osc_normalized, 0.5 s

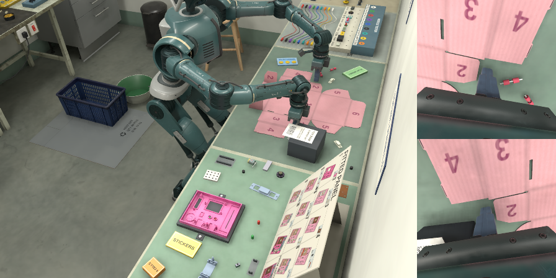R 560 -193 16, 0 0 -100, 0 100 0, 0. L 562 181 17, -1 0 -100, 0 100 0, 0. Base. Camera 791 -1419 1082, -34 66 -67, 91 40 -6

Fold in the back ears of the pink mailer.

[-0.004, 0.006, -0.022, 0.000, 0.000, 0.000, 1.00, 0.001, -0.007, -0.021, 0.000, 0.000, 0.000, 1.00, 0.000, 0.000, 0.000]
